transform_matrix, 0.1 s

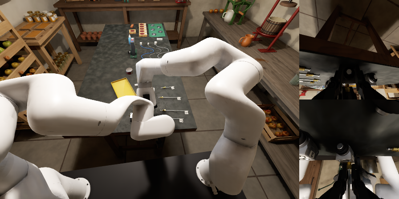R 349 -48 67, -68 0 -74, -1 -100 1, 10. L 305 -54 30, 48 13 -87, -26 96 0, 26. Camera -26 -10 661, 63 -8 -77, -13 -99 0
right matrix: 0.735 -0.010 -0.678 0.349 -0.012 -1.000 0.002 -0.048 -0.678 0.007 -0.735 0.067; gripper: 0.010
left matrix: -0.835 -0.263 0.483 0.305 -0.227 0.965 0.133 -0.054 -0.501 0.001 -0.865 0.030; gripper: 0.026

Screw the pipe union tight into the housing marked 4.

right matrix: 0.669 -0.408 -0.621 0.347 -0.304 -0.913 0.272 -0.050 -0.678 0.007 -0.735 0.067; gripper: 0.000
left matrix: -0.835 -0.265 0.482 0.306 -0.229 0.964 0.133 -0.054 -0.500 0.001 -0.866 0.029; gripper: 0.000
